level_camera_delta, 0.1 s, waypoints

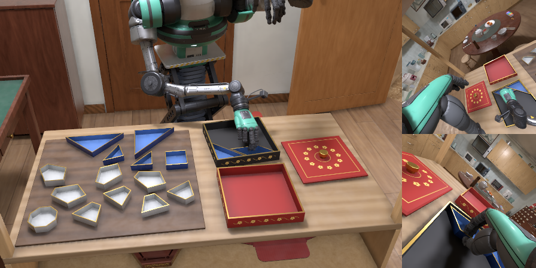R 181 936 1213, 5 95 -30, 23 -30 -92, 0, tips 16 40 124, 23 53 125, 7 53 125, -10 43 56, -22 42 51. L 203 491 1351, 0 100 0, -36 0 93, 96, tips 15 12 123, 21 -106 124, 4 -106 125, -13 -107 122, -28 -104 102. Base. Camera 965, 0 59 81, 100 0 0

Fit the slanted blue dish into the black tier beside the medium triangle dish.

R502501500501501500500t503517493i498490496m498492495r500499500l501499501 L499499499500500500500 B500499501
